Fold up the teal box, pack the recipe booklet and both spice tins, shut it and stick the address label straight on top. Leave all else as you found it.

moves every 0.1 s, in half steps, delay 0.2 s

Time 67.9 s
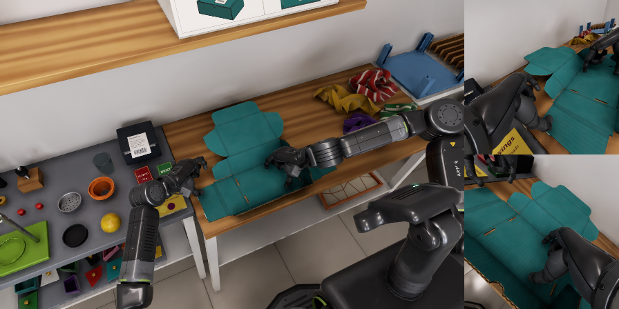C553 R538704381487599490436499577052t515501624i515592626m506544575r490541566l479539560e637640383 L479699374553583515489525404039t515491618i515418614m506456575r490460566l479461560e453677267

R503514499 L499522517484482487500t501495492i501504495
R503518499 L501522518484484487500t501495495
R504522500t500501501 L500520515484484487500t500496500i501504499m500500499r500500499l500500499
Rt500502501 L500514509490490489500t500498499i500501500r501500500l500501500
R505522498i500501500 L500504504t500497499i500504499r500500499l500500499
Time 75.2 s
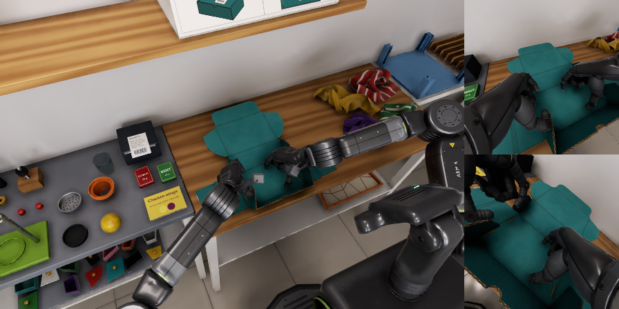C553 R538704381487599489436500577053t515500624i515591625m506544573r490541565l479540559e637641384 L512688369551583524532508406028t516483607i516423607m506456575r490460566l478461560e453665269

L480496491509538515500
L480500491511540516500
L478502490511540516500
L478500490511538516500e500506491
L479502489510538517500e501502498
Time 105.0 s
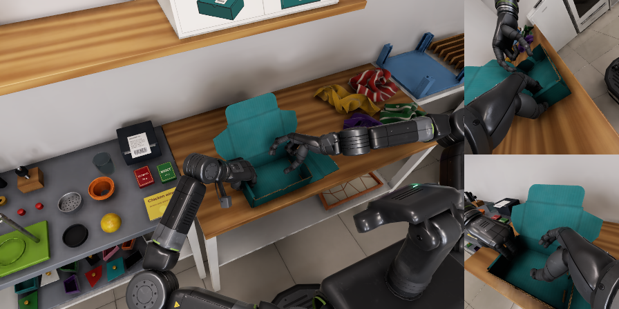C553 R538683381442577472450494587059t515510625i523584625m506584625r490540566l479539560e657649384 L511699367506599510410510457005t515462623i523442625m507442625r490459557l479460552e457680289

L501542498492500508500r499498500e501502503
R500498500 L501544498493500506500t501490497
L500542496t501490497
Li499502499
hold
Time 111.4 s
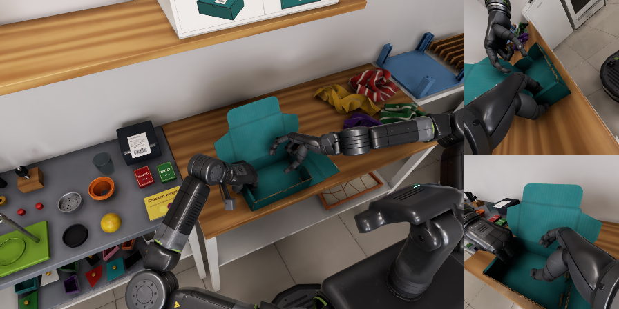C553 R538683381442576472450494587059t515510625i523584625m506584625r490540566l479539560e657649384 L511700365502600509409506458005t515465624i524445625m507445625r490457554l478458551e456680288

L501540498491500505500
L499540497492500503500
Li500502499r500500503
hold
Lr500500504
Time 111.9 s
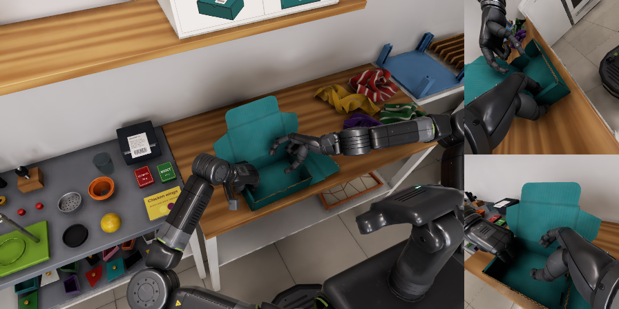C553 R538683381442576472450494587059t515510625i523584625m506584625r490540566l479539560e657649384 L512701365498600509409502458006t515467625i523447625m507446624r490457553l478458551e457679289

Ll501500501
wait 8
L497526497t500495499i500501500m500501500r500500502
L497516497t501500500i500501500m500501500r500500501
L497508497t500501500i500499500m500499500
L497498497t500502500i500498500m500498500r500500501
L500488496t500502500i500497500m500497500
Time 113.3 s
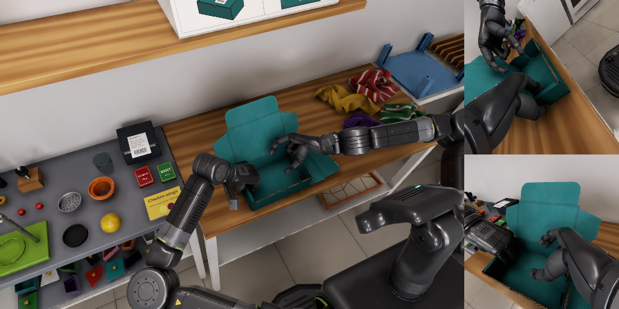C553 R538683381442576472450494587059t515510625i523584625m506584625r490540566l479539560e657649384 L512701365498600507409501458007t515468625i524446625m507446624r490457553l478458552e457679290

L502476496t500499500i500501500m500500499
L502458496t500504500i500495500m500495500
L501444498t500509499i500488500m500487500r500501503l500500502e502472510
L503436499t500514499i500485500m500482501r500502507l500500503
L503438499i500484501m500485501r500502506l501502505
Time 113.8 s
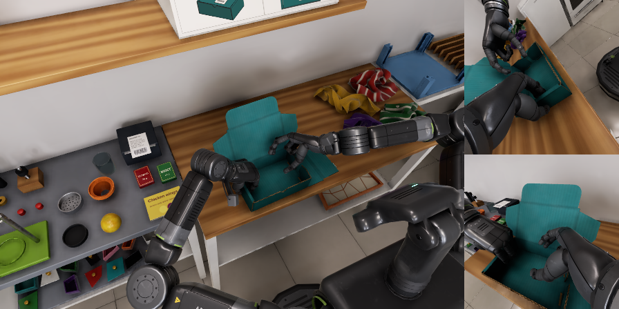C553 R538683381442577472450494586059t515510625i523584625m506584625r490540566l479539560e657649384 L511696365499600506409501458014t515471625i524442625m507442624r490457554l478459552e457676291

L503458499t500505500r500501508l500501503
Li500494500
Ll500500502
Lm500499500r499500502
hold
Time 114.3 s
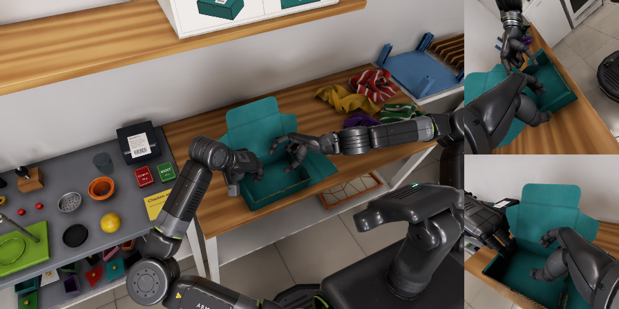C553 R538683381442577472450494587059t515510625i523584625m506584625r490540566l479539560e657649384 L511685365499600505409501458043t515483624i524424626m507424625r491460564l478460557e458672293

R520492504504500500500t500494500i500506500m500505500 L510498502502500501500t500503500i500497500m500497500r500500501
R551480513510500502500t500489500i500511500m500510500 L526496505506500502500r500500501l500501501
R584472523514498502500e584506471 L541492507507500503500t500505500i500495500m500495500
R604478527514498502500e606516461 L547492507509500504500i500497500
R609486530514498502500e608522453 L544494508509500504500t500505500i500496500m500495500
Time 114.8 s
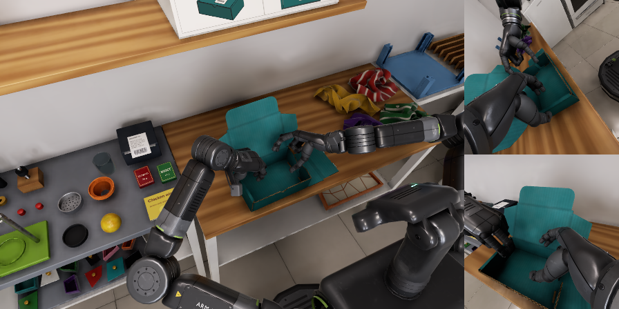C553 R546680384442578476450489586077t515501625i523593625m506593626r490540566l479539560e666650382 L515685366498600508409502458050t515485624i524421625m507421625r490460566l478461559e459671295

R609494530514498502500 L540498509507500503500i500497500l501500500
R589492525517490501500 L534496508509500504500t500504500i500496500m500496500
R555498515520476500500 L529500504508500501500t500504500i500496500m500497500
R525498508520466500500 L523500503510500502500t500504500i500496500m500496500
R515500506520464500500 L514500502510500502500t500504500i500496500m500496500
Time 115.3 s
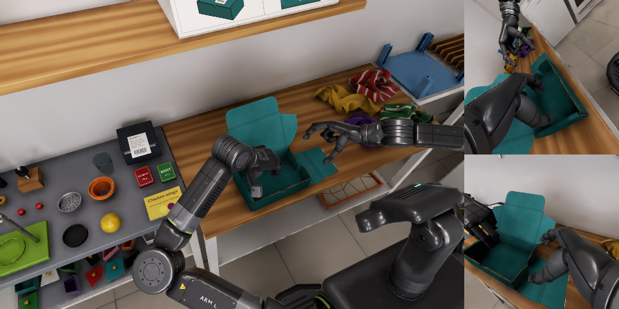C553 R569678391442579483444476579080t515499625i523595625m506594625r490540566l479539560e688657370 L524684368495599515409502458062t515491624i524415625m507415625r490460566l479461559e461670299

R513498506520464498500 L511514500507500503500
R514498504520464498500 L509540500
R512498503520464498500 L506564501
R510500502520462498500 L502576501
R510500502520462498500 L500568500e493530486
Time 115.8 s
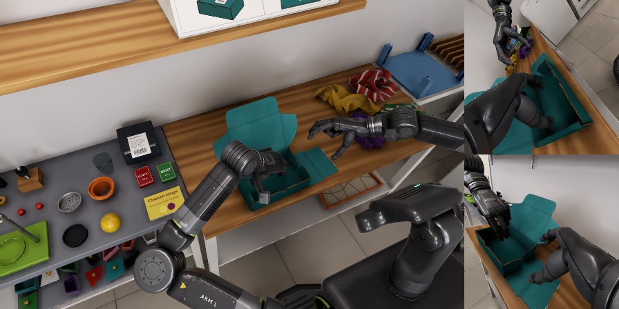C553 R572678392448583479423466554080t515499625i523595625m506594625r490540566l479539560e690661370 L527691369493598520409502458069t515495624i524411625m507411625r490460566l479461559e460674299

R508500501519462497500 L501554498
R508500501520464498500 L502540496
R508500501520464500500e483508514 L502534496
R508502501520464500500e483506514 L501524498
R506502502520462498500e477506518 L499522497
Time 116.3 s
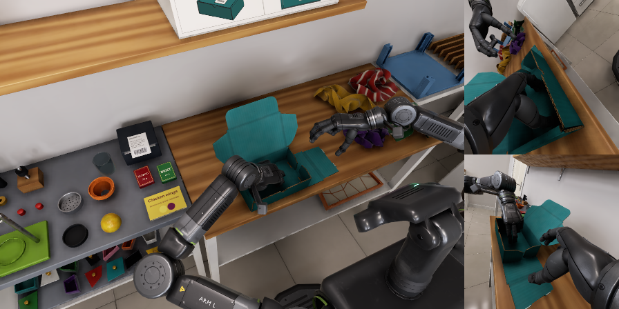C553 R575679393456587479411461522080t515499625i523595625m506594625r490540566l479539560e688665372 L528703369493598520409503458070t514496624i524411625m507411625r490460566l479461559e459679296

R502504505520464498500
R500504504520464498500 Lt503499500
R501506503519464497500 Lt503499501
R502504501519462497500 Li501498501
R499504502519464497500 Li502498501
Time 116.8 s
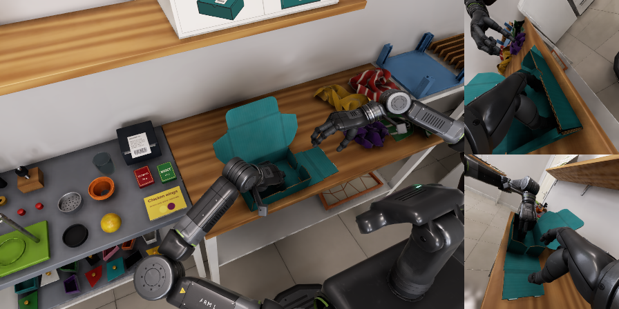C553 R576680394464591481409461487080t515499625i523595625m506594625r490540566l479539560e682667377 L528703369493598521409503458070t513496624i523412625m507411625r490460566l479461559e459679296

R499506502520464500500e468496519 Lt504499501
R497506501515472500500 Li502497500
R500502500509484500500
Lt504499500
hold
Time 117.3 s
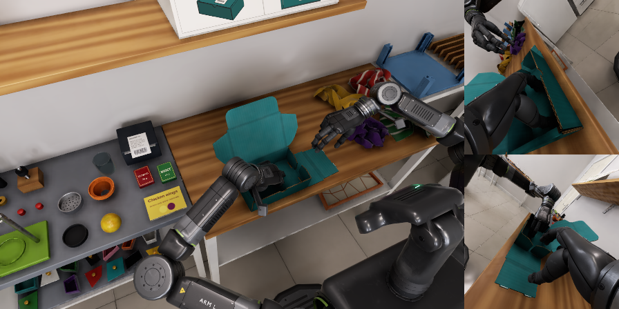C553 R577682395469594485415465460080t515499625i523595625m506594625r490540566l479539560e676667381 L528703369493598521409503458069t514496625i524412626m507411625r490460566l479461559e459679296

R498498499 Lt504499500
Li502497499
Lt505499501i502497500
R498498499
Li501497500
hold
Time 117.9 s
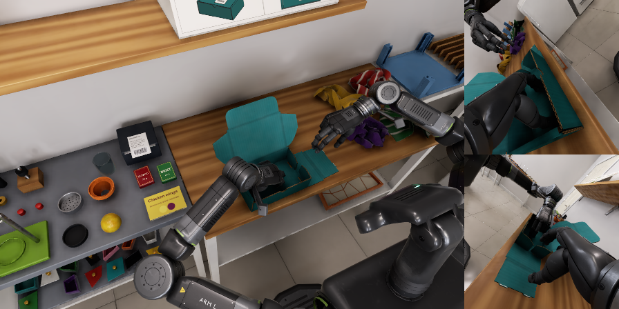C553 R576682395469594485415466459080t515499625i523595625m506594625r490540566l479539560e675667381 L528703369493598521409502458069t514496625i524412625m507411625r490460566l479461559e459679296

R498498499 Li501496500
hold
Lt505499500
hold
Rt500499500i499502500m500495499
Rt500496500i496505500m499477492
Rt500492499i494509499m499456472
Rt500491498i493508498m500458457 Lt506500500i501496500
Rt500493499m501475460
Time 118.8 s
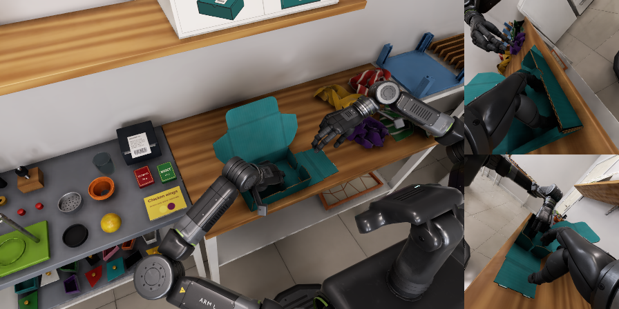C553 R576682395469594485415466459077t515496625i521599625m505579621r490540566l479539560e675667381 L527703369493598521409503458069t514495624i524411625m507411625r490460566l479461559e459679296

Ri498502499
Rm501498491
Rm500499497
hold
R500500500t500502501i500498501m500500499 Lt506500501
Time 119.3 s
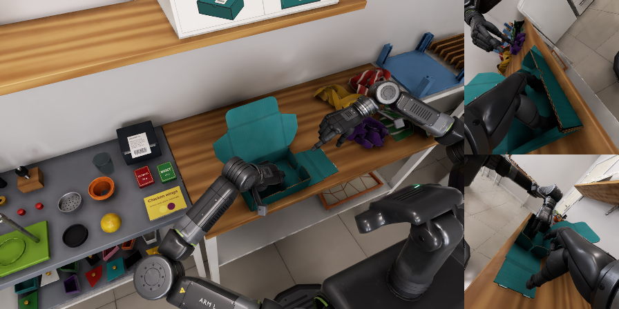C553 R576682395469594485415466459072t515488623i515605623m506544576r490540566l479539560e675667381 L527703369493598521409503458070t515496624i524411625m507411625r490460566l479461559e459679296

R500502500501500498500
R500506500502500496500t500504501i499496501
R498506499502500494500
R499506497502500494500t500505501i500495501 Li501495500
R499506497502500494500t500506502i500493502r500500499l500500499
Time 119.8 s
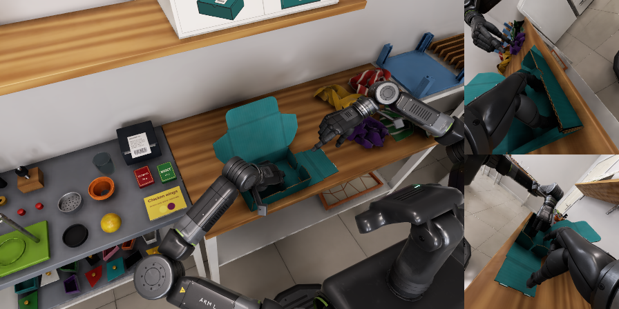C553 R576683395470594486415467459067t515491624i515602625m506543574r490540566l479539560e675667381 L528703369493598521409502458069t515495624i524411625m507411625r490460566l479461559e459679296

R500508500t500501500i500496500r500500499l501500500
R500508500502500496500t500502500i500497500r501500500
R500508500502500496500i500498499r500500501
R499506497502500494500i500498500
R500506500t500505499i500495500
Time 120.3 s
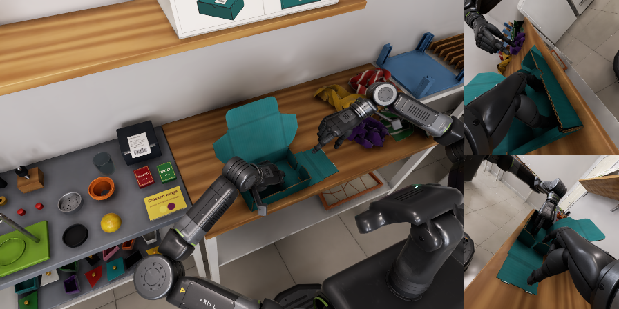C553 R576685395474596488413471459058t515496625i515595625m506543574r491540566l479539560e674666381 L527703369493598521409502458069t515495625i524411626m507411625r490460566l479461559e459679296

R500506500502500496500t500503499 Lt507500500
R500506500502500496500t500505500i500495497
R500506500502500494500t500504499i500497496
R500506500t500506496i500496493 Li500495499
R500506500503500497500t500505495
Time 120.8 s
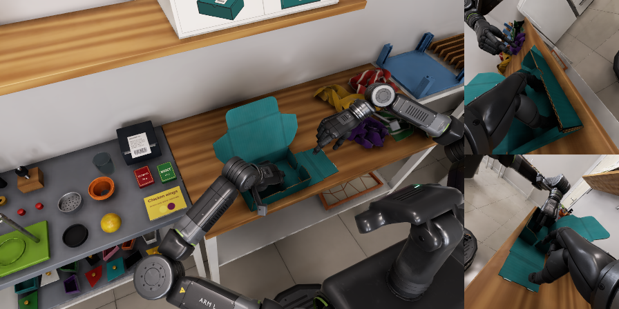C553 R577687395478597489412475458049t515502624i515588623m506543574r490540566l479539560e674666382 L527703369493598521409503458069t515495624i524411626m507411625r490460566l479461559e459679296

R501506498504500495500t500504493i500496492
R501506498502500494500t500503494i500497495 Lt507500501
R501506498502500496500t500505491i500496493
R500506500502500496500t500506493i500498498 Li501498500
R500506500502500494500t500508499i501493499m500500498r500500498l500500499
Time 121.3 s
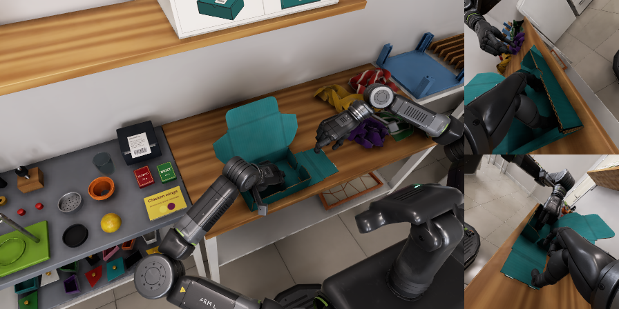C553 R577689395481598491412479458037t515510615i515582613m506543574r490540566l479539560e673666382 L528703369492598521409502458071t515496624i523409625m507411625r490460566l479461559e459679297

R500506500t500501498i501498497m500501500r500500499l499500500 Li501499500
R507522503503500493500t500499500i500500499m500500501
R522552510506500487500t500505498i500496499m500500499r500500499l500500499e511508496
R529574515506500485500t501502496i500499498m500499500r500500501l501500500e513512495 Li501500501
R523578512506500487500t501505499i501495498m500500499r500500499l501500499e513514495
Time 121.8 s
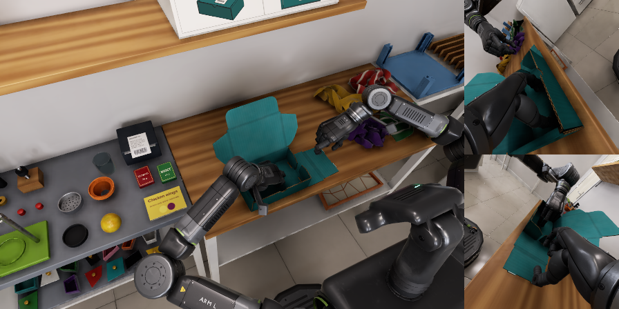C553 R579694396487599494411486457031t515515611i516578610m506544574r490540565l478539559e674666382 L528703369492598521409502458071t515496625i524409625m507411625r490460566l479461559e459679297

R513566506506500492500t500497498i500503498m500500501r500500501l500500501
R503550499t500499498i500502499 Lt504500500i500500501m499501500
R499532497 Lt501495500i500503500m499503500r500500499
Lt501491500i500505500m500505500r500500497l500500497
Lt501488500i500507500m500505500l501500497
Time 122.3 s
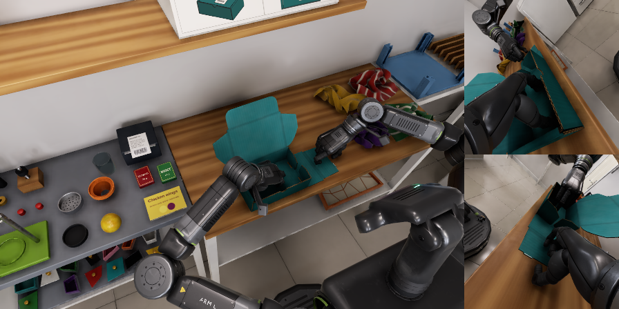C553 R583708398493600497410493457029t516517607i516577608m506543574r490540566l478539560e676670381 L528703369493598521409503458070t514496624i523410626m506412625r490460566l479461559e459679296

R496510498t501500500 Lt502490500i500506500m500502500r500500497
R496510498498500499500 Lt502492500i501505500m500499500r500500497l501499498
Lt502494500i501504500m500497500l500500498
Lt502496501r500499497l500499498
Lt502497501i501503501m500498500r500499499
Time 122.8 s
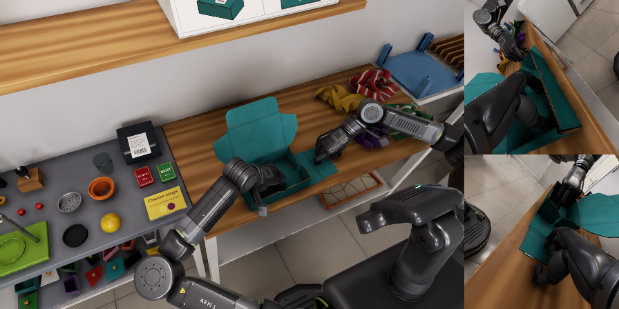C553 R583708398494600498410493457028t515517606i516577607m506544574r490540566l478539560e675669381 L528703369493598521409502458069t513496624i523409625m506415625r490460562l479460555e459679296

R491508496t502499501 Lm500498500r500499501l500500501
R482506490 Lt502498500r500500502l500501502
R477504488 L496522500i501502500r500500502l500501503
R477500488 Lr500500502
R482494490
R486486492496500505500
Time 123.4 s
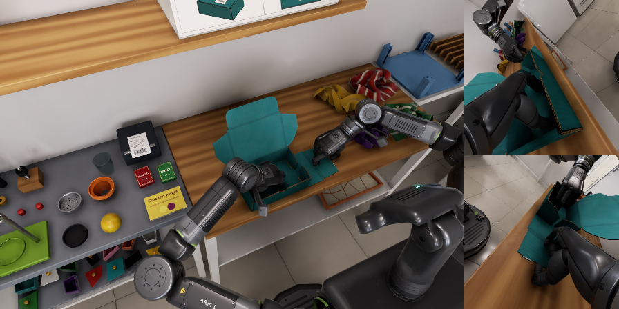C553 R580708397494600498410494457029t517516607i516577607m506544574r490540566l478539560e673669382 L528703369493598521409503458071t513496624i523410625m506412625r490459562l478461557e459679296

R488474493492500514500t500502499 Lr500500501l500500501
R488464493487500525500t499504498 Lt502497501
R490460493486500533500t499505497
R488462493484500537500t499506496 Li501500501
R488462493482500538500t499507496e523524488
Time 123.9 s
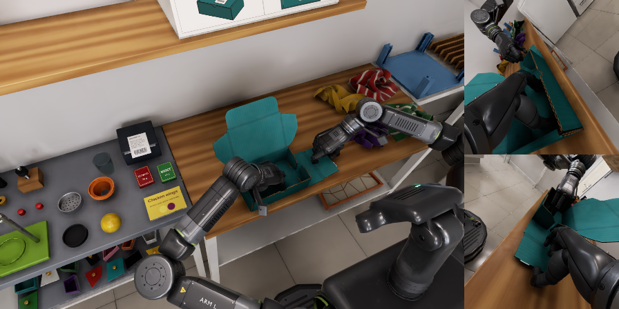C553 R579703396484598492411482458032t517513609i516577607m506544574r490540566l478539560e676672381 L528703369493598521409503458072t513498624i523412625m506412625r490459564l478461558e459679296

R486462492481498540500t498506497e517524490 Lr500501501
R484460491481498540500 Li501499500
R481456489482500538500 Lt502495500i501500500
R472450488484500532500e496540500 Lt502494500i501501500m500501500r500499499l501500499
R463446484487500525500t499499499e482540507 Lr500499498
